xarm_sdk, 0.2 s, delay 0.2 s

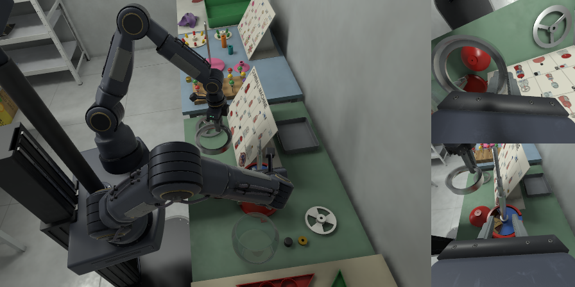R 522 -127 264, 14 75 -65, 98 -18 0, 40. L 455 165 215, -1 -2 -100, 56 83 -2, 17. Base. Camera 299 -638 1050, 11 65 -75, 96 -27 -10
right.set_servo_cartesian([521.6, -127.2, 264.4, -179.8, -49.8, 79.2])
right.set_gripper_position(307)
left.set_servo_cartesian([454.8, 165.2, 215.1, -178.6, 0.0, 146.0])
left.set_gripper_position(135)
base.move(0.0, 0.0, 0.0)

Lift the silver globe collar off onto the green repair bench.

right.set_servo_cartesian([523.4, -121.2, 260.7, -179.8, -49.9, 79.3])
left.set_servo_cartesian([457.2, 209.0, 122.8, -177.8, -0.1, 122.2])
left.set_gripper_position(3)
base.move(-0.1, 0.0, 0.0)
